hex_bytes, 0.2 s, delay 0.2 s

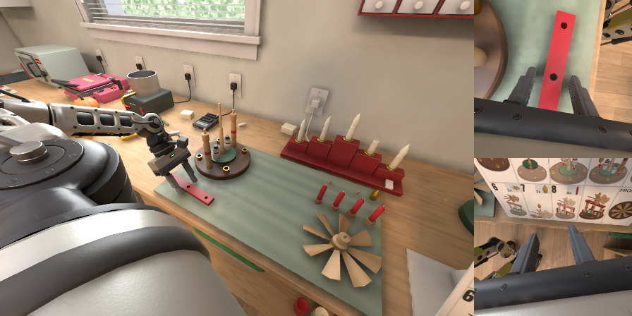R 467 234 -120, 12 87 49, 97 0 -24, 44. L -159 439 381, 41 87 -28, -56 0 -83, 50. Base. Head 49 41. Camera 1329, 0 65 76, 100 0 0

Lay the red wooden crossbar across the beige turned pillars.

8008008008008008009A28078017FB800800800E98800800800800800
